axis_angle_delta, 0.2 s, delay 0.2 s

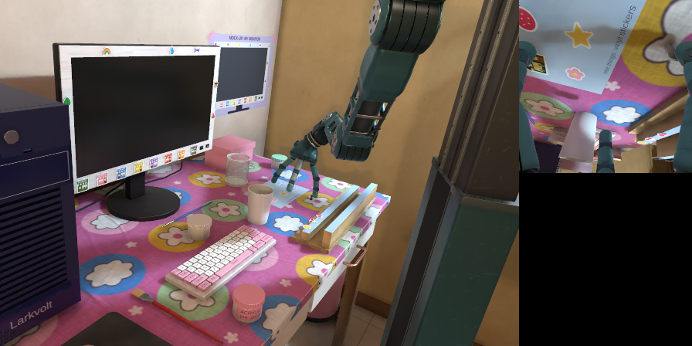R 253 -410 47, 16 33 -93, -82 57 6, 148, tips 0 -84 152, 73 42 152, -73 42 153. Base. Camera 188 798 548, 14 -92 -36, -98 -19 11

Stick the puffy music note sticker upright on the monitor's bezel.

position: -0.2 -0.6 -1.3; rotation: -0.94 0.33 -0.01 8.7; thumb: 0.0 0.0 0.0; index: 0.0 0.0 0.0; middle: 0.0 0.0 0.0
base: 0.0 0.0 0.0
